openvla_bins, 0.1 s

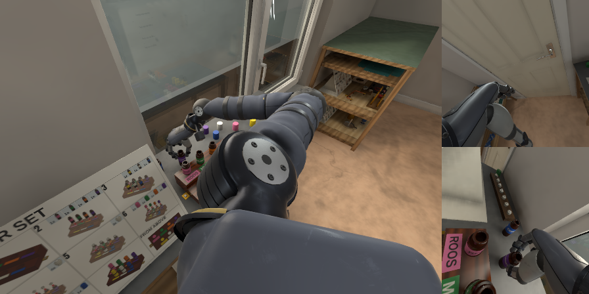R -158 30 755, 0 70 72, -99 8 -7, 25, tips 15 26 124, 24 65 125, 6 66 125, -10 40 66, -21 39 59. L -452 323 -105, 0 69 72, 97 16 -16, 96, tips 15 12 123, 21 -106 124, 4 -106 125, -13 -107 122, -28 -104 102. Base. Head -77 46. Camera 624, 0 -69 -72

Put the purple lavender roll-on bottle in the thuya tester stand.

128 128 128 128 128 128 23 128 129 128 128 127 128 128 128 128 128 128 128 128 128 127 128 128 128 128 128 128 255 128 128 128 128 128 128 128 128 128 128 128 128 128 128 128 128 128 128 128 128
